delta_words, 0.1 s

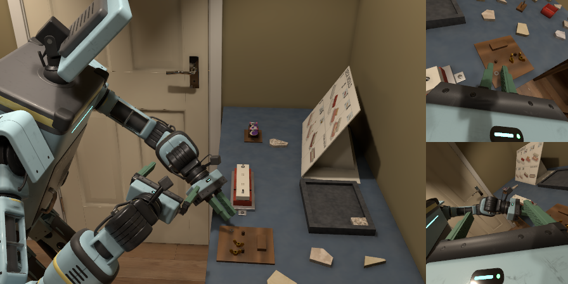R -93 574 872, 34 7 94, 88 34 -34, 110. L 46 757 976, 64 57 -51, -63 1 -78, 18. Base. Camera 1662, 0 48 88, 100 0 0

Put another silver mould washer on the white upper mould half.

R right 0 L right 3 down 9 near 6 tipaway 0 B500500500
